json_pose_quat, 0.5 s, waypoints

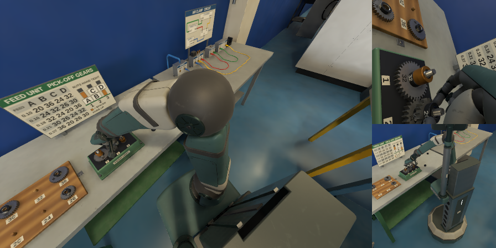R 450 285 931, 23 -15 -96, 55 83 0, 12, tips 17 28 106, 18 65 108, 6 45 63. Base. Camera 4 133 1462, 53 -33 -78, -53 -85 0
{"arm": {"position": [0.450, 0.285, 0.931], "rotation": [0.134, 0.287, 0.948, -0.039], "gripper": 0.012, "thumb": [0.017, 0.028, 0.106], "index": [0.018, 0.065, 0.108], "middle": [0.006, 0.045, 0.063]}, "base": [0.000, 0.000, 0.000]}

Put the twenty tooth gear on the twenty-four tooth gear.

{"arm": {"position": [0.450, 0.285, 0.930], "rotation": [0.133, 0.287, 0.948, -0.040], "gripper": 0.016, "thumb": [0.017, 0.024, 0.107], "index": [0.018, 0.068, 0.108], "middle": [0.006, 0.045, 0.064]}}
